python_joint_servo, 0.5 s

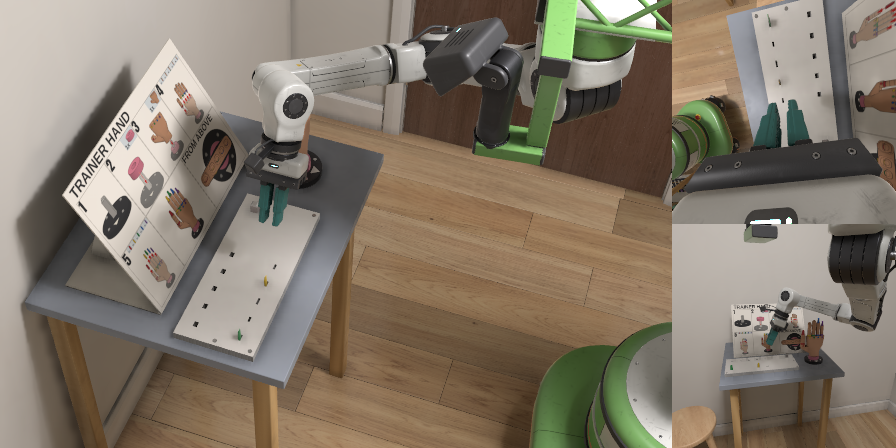R joints 55 57 -84 96 -105 82 -47, 795 67 141, 4 39 -92, 99 -13 -1, 14. Torso joints 458. Base. Camera 461 1322 1641, 11 -64 -76, -98 -20 3
arm.servo_j([0.966, 0.997, -1.464, 1.668, -1.839, 1.437, -0.813])
arm.gripper.move(0.014)
torso.move(0.458)
base.move(0.000, 0.000, 0.000)

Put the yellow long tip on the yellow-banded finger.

arm.servo_j([0.858, 0.873, -1.537, 1.545, -1.958, 1.277, -0.819])
torso.move(0.459)
